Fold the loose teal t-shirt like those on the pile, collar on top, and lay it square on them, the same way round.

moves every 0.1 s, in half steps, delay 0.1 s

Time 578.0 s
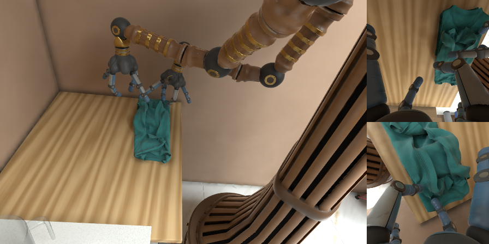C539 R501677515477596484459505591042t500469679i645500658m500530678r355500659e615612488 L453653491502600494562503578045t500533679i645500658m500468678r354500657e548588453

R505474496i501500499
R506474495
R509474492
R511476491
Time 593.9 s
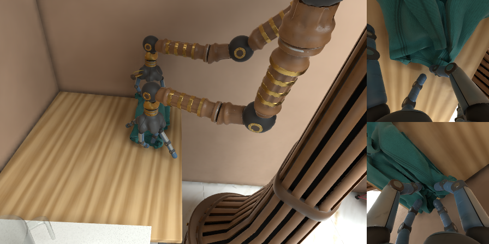C539 R479680528500600500497500600051t500465679i536500679m500535679r464499679e577591498 L488697454500600500559500581017t500518679i646500657m500482679r354500658e583613411

R503504497 L502486499
R503506497 L502486499m500501499
R503506497 L501486502t500499500m500501500
R504506499 L501484502m500501500
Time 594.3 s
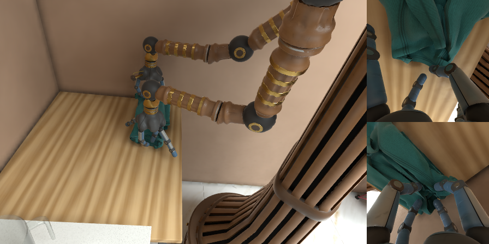C539 R479681528500600500497500600051t500465679i536500679m500535679r464499679e577590498 L488695454500600500559500581015t500517679i646500657m500483679r354500658e583613411

R504504499 L500486503t500496498i498500502m500505498r502500502
R504502499t500498500i502500500m500502500r498501500 L500488506t500499500i500500501m500501500r499500500
R505500496 L498492504
R506500495t500498500m500502500r498500500 L498494504501502502500t500500501m500500501
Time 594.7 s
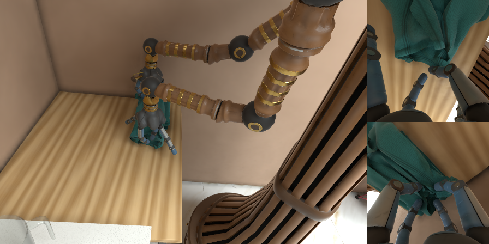C539 R479683528500600500497500600053t500464679i537500679m500536679r464500679e578591498 L487692455500600500559500581010t500515678i646500658m500485678r354500657e582613412

R507498496t500497500i503500500m500503500r497500500 L497496508504506502500t500497498m500504498r501500501
R510498496i502500500 L495498512507508502500t500498500i501500499m500502500
R512498495t500496500i504500500m500504500r496500500 L492500512508508501500t500497498i501500499m500505497
R513500494t500498500i502500500m500502500r498500500 L490500516508508501500t500500501i502500498m500500501r499500499
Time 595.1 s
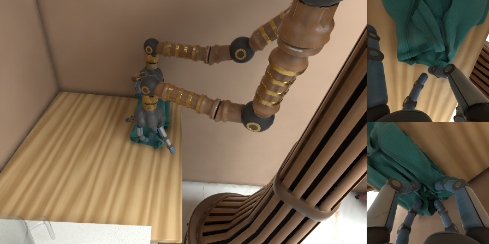C539 R481683527500600500497500600059t500461679i539500679m500539679r461500679e579592497 L486692457500600504562497578007t500513678i644500659m500487678r355500658e581613411

R512498495t500496500i505500500m500505500r495500500 L490500516510508502500t500499499i502500498m500502499r500500499
R512498495t500498500i502500500m500502500r497500500 L493500517510506502500t500496498i499500501m500506497r503500502
R512498495t500495500i505500500m500505500r495500500 L496500511508506501500t500501500i502500498m500499500r499500499e488502492
R513500497t500498500i502500500m500502500r498500500 L501500507506506500500t500498499i501500499m500504498r497500498
